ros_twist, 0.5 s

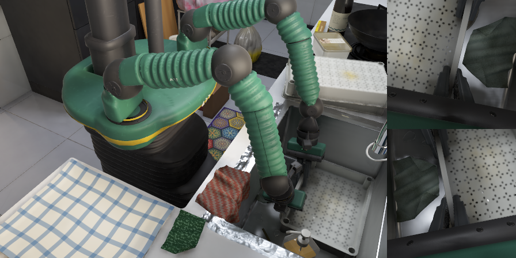R 551 -68 28, 16 50 -85, 99 -2 17, 11. L 554 51 26, 16 -26 -95, -99 2 -17, 10. Base. Camera 610 -788 901, -37 66 -65, 87 49 0

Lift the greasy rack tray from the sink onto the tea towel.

right_twist: {linear: {x: -0.012, y: -0.001, z: 0.116}, angular: {x: 0.00, y: 0.12, z: 0.01}}
right_gripper: {position: 0.000}
left_twist: {linear: {x: -0.011, y: 0.000, z: 0.116}, angular: {x: 0.00, y: 0.12, z: 0.01}}
left_gripper: {position: 0.000}
cmd_vel: {linear: {x: 0.000, y: 0.000}, angular: {z: 0.000}}
